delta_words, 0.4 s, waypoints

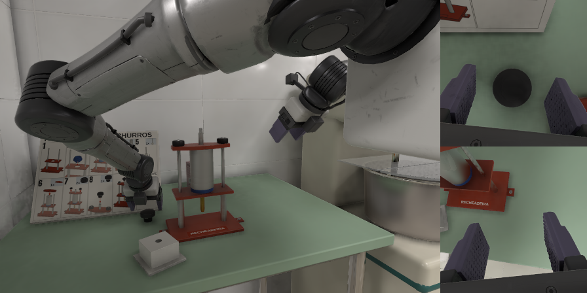R 167 68 646, -39 70 59, 83 0 55, 60. L -239 302 775, -4 84 54, 100 0 6, 75. Base. Camera 1174, 0 15 99, 100 1 0

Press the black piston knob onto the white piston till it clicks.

R right 0 L down 29 away 6 close 17
